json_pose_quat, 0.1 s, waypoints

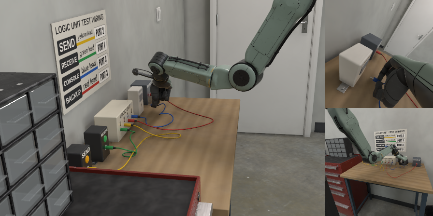R 708 -52 893, 16 6 -99, 35 -94 0, 0, tips 23 45 128, 25 67 131, 8 54 76, -13 52 68. Base. Camera -229 1215 1438, 55 -77 -33, -82 -57 -4
{"arm": {"position": [0.708, -0.052, 0.893], "rotation": [0.017, -0.980, -0.179, -0.084], "gripper": 0.000, "thumb": [0.023, 0.045, 0.128], "index": [0.025, 0.067, 0.131], "middle": [0.008, 0.054, 0.076], "ring": [-0.013, 0.052, 0.068]}, "base": [0.000, 0.000, 0.000]}

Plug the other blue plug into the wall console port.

{"arm": {"position": [0.719, -0.048, 0.893], "rotation": [0.015, -0.981, -0.177, -0.083], "thumb": [0.026, 0.066, 0.115], "index": [0.029, 0.047, 0.118], "middle": [0.008, 0.053, 0.077]}}
